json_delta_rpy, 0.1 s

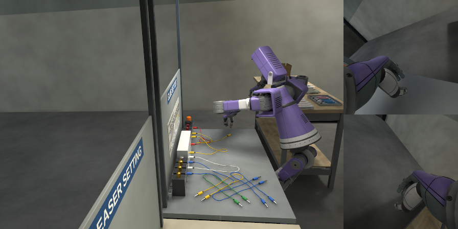R 458 -350 224, 0 0 -100, 98 -18 0, 26, tips 15 26 124, 24 67 125, 6 67 125, -10 40 66. L 494 -24 54, -1 -5 -100, -100 9 0, 26, tips 15 -26 124, 23 -67 125, 6 -67 125, -10 -40 66. Base. Camera -768 1760 899, 71 -63 -32, -68 -73 -5

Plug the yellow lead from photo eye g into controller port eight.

{"base": {"forward": -1.8, "left": 0.5, "turn_left": 0.2}}
